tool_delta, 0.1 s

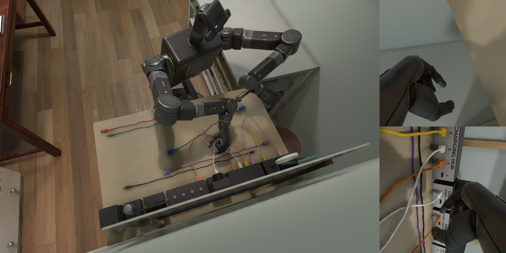R 169 926 321, -62 63 -46, 61 2 -79, 16, tips 15 25 124, 15 69 125, 6 44 74, -10 40 66, -21 39 59. L 510 926 623, 64 63 45, -58 1 82, 16, tips 15 -25 125, 15 -68 126, 6 -44 74, -10 -40 66, -22 -39 60. Base. Camera 997, 5 90 43, 100 -6 0

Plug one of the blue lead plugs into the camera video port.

R497495508502500503501t500500500i500500500m500500499r500500499l500500500 L503508499493500495500t500500500i500500500m500500499r500500500l500500500 B500500500
